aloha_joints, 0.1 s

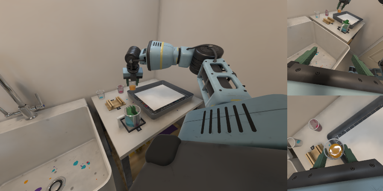R joints -7 115 41 93 -94 76 69, 561 -527 137, 32 -29 -90, -72 -69 -4, 50. L joints 76 30 -17 125 -90 86 -11, 448 86 165, 14 -86 -50, -99 -16 1, 110. Torso joints 333. Base. Head -58 32. Camera 186 -76 406, 46 -72 -52, -84 -54 0
[1.328, 0.523, -0.304, 2.190, -1.574, 1.506, -0.199, 1.00, -0.122, 2.013, 0.718, 1.631, -1.633, 1.330, 1.210, 0.45, 0.333, 0.000, 0.000, 0.000, -1.005, 0.552]

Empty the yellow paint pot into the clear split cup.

[1.329, 0.523, -0.305, 2.191, -1.575, 1.507, -0.198, 1.00, -0.050, 1.999, 0.723, 1.745, -1.536, 1.451, 1.327, 0.43, 0.333, 0.000, 0.000, 0.000, -1.003, 0.553]
